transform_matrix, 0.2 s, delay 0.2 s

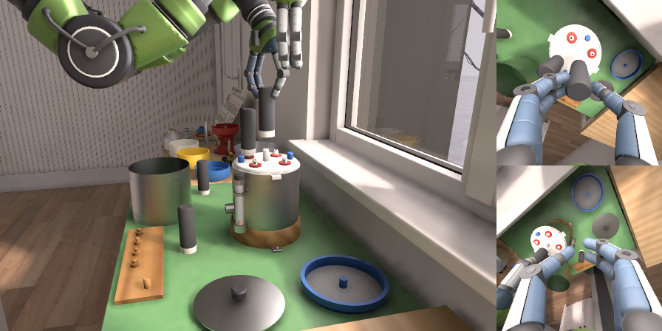R 664 -189 441, 5 3 -100, -44 -90 -5, 13, tips 0 -16 145, 12 14 146, -12 15 146. L 658 -18 367, 1 0 -100, 51 -86 0, 29, tips 0 24 145, 12 -22 146, -12 -23 146. Base. Camera 450 -850 452, 18 94 -29, 98 -19 -1
right matrix: 0.897 -0.439 0.052 0.664 -0.441 -0.897 0.025 -0.189 0.036 -0.046 -0.998 0.441; gripper: 0.013; thumb: 0.000 -0.016 0.145; index: 0.012 0.014 0.146; middle: -0.012 0.015 0.146
left matrix: 0.861 0.509 0.008 0.658 0.509 -0.861 0.003 -0.018 0.008 0.001 -1.000 0.367; gripper: 0.029; thumb: 0.000 0.024 0.145; index: 0.012 -0.022 0.146; middle: -0.012 -0.023 0.146
base: 0.000 0.000 0.000

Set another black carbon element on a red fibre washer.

right matrix: 0.897 -0.439 0.053 0.663 -0.441 -0.897 0.025 -0.189 0.036 -0.046 -0.998 0.441
left matrix: 0.811 0.585 0.003 0.624 0.585 -0.811 0.003 -0.041 0.005 -0.001 -1.000 0.332; gripper: 0.015; thumb: 0.000 0.012 0.141; index: 0.012 -0.010 0.143; middle: -0.012 -0.012 0.143
